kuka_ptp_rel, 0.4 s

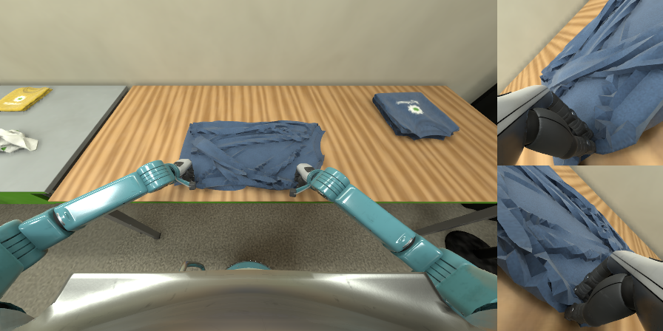R joints 17 35 -40 115 7 -73 49, 440 -192 16, 1 1 -100, 100 -1 1, 1, tips 15 37 126, 21 53 126, 4 54 126. L joints 32 48 -56 111 16 -65 60, 459 229 17, 0 0 -100, -100 0 0, 0, tips 15 -38 126, 21 -52 126, 4 -51 127. Torso joints 340. Base. Head 0 55. Camera 128 0 585, 57 0 -82, 0 -100 0

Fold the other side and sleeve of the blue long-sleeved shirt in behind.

R: GRIP(0.0)
R: SET_thumb({thumb_x 3.8, thumb_y 30.1, thumb_z -15.9})
R: SET_index({index_x -2.1, index_y -18.8, index_z -11.0})
R: SET_middle({middle_x 0.7, middle_y -8.6, middle_z -5.6})
L: GRIP(0.3)
L: SET_thumb({thumb_x 4.4, thumb_y -32.7, thumb_z -15.8})
L: SET_index({index_x -3.5, index_y 22.6, index_z -10.8})
L: SET_middle({middle_x 1.0, middle_y 8.7, middle_z -6.7})
